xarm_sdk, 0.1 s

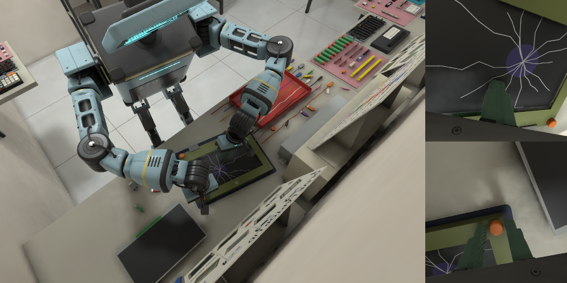R 622 -89 38, 0 0 -100, -9 -100 0, 30. L 519 68 29, -3 -34 -94, -9 -94 34, 0. Base. Camera 899 -174 907, -45 24 -86, 52 86 -4
right.set_servo_cartesian([622.1, -88.8, 38.3, 180.0, -0.1, -5.0])
right.set_gripper_position(233)
left.set_servo_cartesian([518.6, 68.5, 29.0, 159.9, -0.1, -5.2])
left.set_gripper_position(0)
base.move(0.0, 0.0, 0.0)

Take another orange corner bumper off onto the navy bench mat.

right.set_servo_cartesian([623.3, -88.9, 37.5, 179.9, 0.0, -5.1])
right.set_gripper_position(0)
left.set_servo_cartesian([518.1, 69.2, 17.1, 160.3, 0.4, -5.1])
base.move(-0.2, 0.0, 0.0)
